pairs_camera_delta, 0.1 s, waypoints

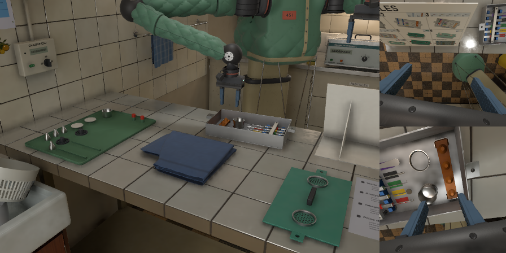R 173 -103 1437, 1 92 40, -91 -16 39, 56. L 628 -303 1175, 1 92 40, -74 -26 62, 110. Base. Camera 589, 0 -92 -40

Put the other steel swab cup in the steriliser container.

R: position x=-116 y=-11 z=+21 rotation rx=-0.1 ry=-0.2 rz=-0.1 grip=+22 | L: position x=+0 y=+0 z=+0 rotation rx=+0.2 ry=+0.1 rz=-0.1 | base forward=+0 left=+0 turn_left=+0.0
